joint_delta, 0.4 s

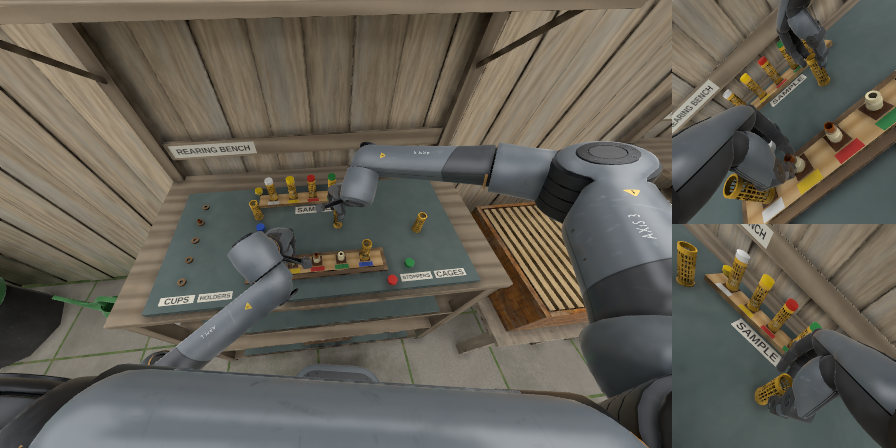R joints 80 41 -88 89 -126 50 -117, 575 24 85, 0 0 -100, 95 32 0, 34, tips 17 21 123, 26 72 125, 6 72 125, -13 40 67. L joints -7 34 -39 136 -7 -84 53, 419 149 74, 0 -1 -100, -100 -8 0, 1, tips 17 -34 123, 24 -57 125, 6 -44 68, -13 -41 60. Torso joints 734. Base. Head 3 53. Camera 124 4 621, 60 3 -80, 5 -100 0

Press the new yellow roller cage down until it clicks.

R500500500500500500500501t500499500i500501500m500500500r500500500 L499498499500496497504502t500502500i500498500m500500500r500500500 B500500500 E501500
